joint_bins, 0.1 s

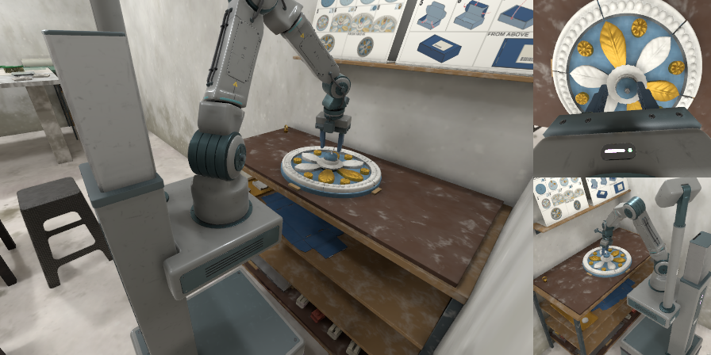R joints -34 24 -39 116 31 38 -44, 534 22 113, 18 5 -98, 32 -95 1, 53. Torso joints 402. Base. Camera -199 -502 458, 55 68 -49, 78 -62 2

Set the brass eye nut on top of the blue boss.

125 127 132 124 127 128 128 53 128 128 128 128
